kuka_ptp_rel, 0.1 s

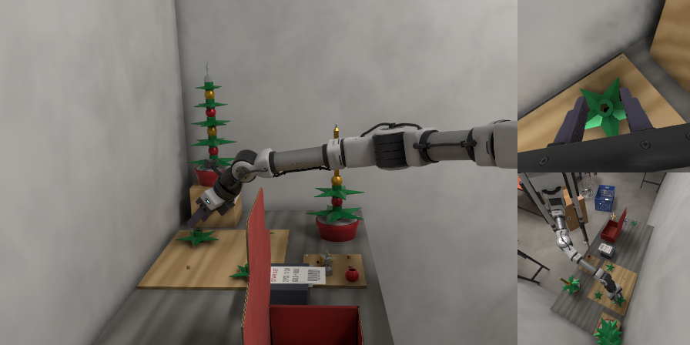R joints 13 81 -93 46 -110 39 23, 1059 177 62, 67 23 -71, 33 -94 0, 44. Torso joints 662. Base. Camera -64 919 512, 74 -63 -24, -66 -75 -4

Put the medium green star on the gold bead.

PTP_REL {A1 -0.30, A2 -0.17, A3 0.02, A4 -0.46, A5 0.04, A6 -0.17, A7 -0.16}
